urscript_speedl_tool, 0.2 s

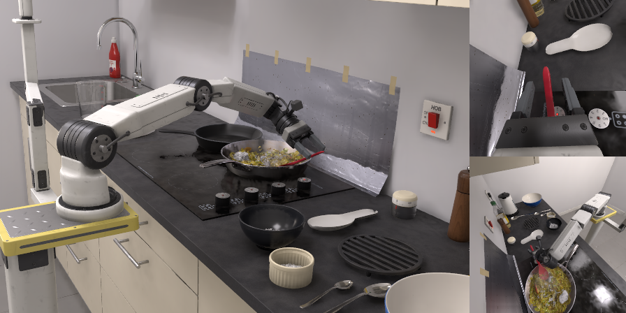R 229 457 1501, 63 49 -61, -76 22 -61, 45. Camera 581, 1 30 95, 100 -3 0

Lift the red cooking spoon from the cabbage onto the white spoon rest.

speedl(in_tool([-0.014, -0.003, 0.026, 0.00, 0.00, 0.00]), a=5)
rq_move(86)
